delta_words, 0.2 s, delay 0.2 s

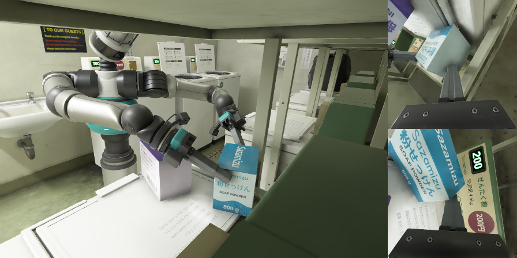R 73 259 403, 85 48 -21, 30 -78 -55, 0. L 147 273 556, 15 41 -90, 73 57 38, 0. Camera 1141, 1 35 94, 100 -2 0

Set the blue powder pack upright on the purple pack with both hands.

R right 2 up 35 away 13 tipaway 1 ccw 1 open 1 L left 9 up 35 near 6 cw 2
